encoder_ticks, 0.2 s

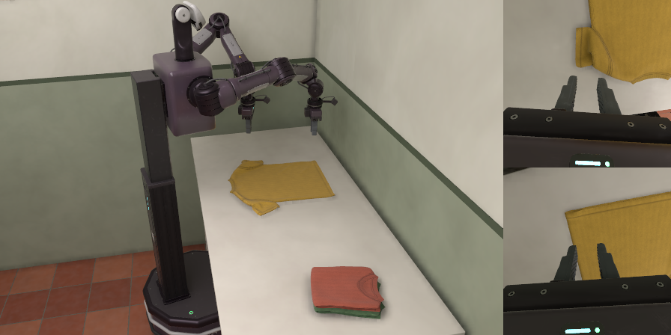R joints 102 -3 -128 50 -66 33 -14, 618 -46 191, 0 0 -100, -34 -94 0, 28. L joints 120 27 -127 127 -57 8 -25, 357 104 192, 0 0 -100, -49 -87 0, 29. Torso joints 802. Base. Camera -378 -1698 1087, 33 80 -49, 92 -39 -2
3208,2018,588,2621,1300,2428,1893,28,3408,2352,606,3495,1399,2137,1766,29,802,0,0,2048

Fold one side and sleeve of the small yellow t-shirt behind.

3210,2022,590,2625,1301,2425,1894,28,3408,2350,607,3495,1398,2137,1769,29,802,5,-4,2089
